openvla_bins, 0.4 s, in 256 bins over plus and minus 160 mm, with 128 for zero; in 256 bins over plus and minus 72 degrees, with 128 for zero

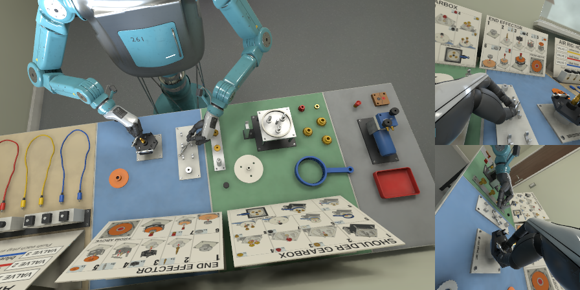R -310 -37 920, 12 66 74, 89 26 -38, 1, tips 15 35 124, 16 58 126, 7 45 63. L -107 -23 926, -76 39 52, -24 -91 33, 0, tips 15 -37 124, 18 -49 125, 6 -44 68. Base. Camera 1734, -5 -33 -94

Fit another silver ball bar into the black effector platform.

128 130 132 134 130 126 0 128 128 128 128 128 128 128 128 130 128 128 128 128 128 128 0 128 128 128 129 128 128 128 128 128 128 128 128
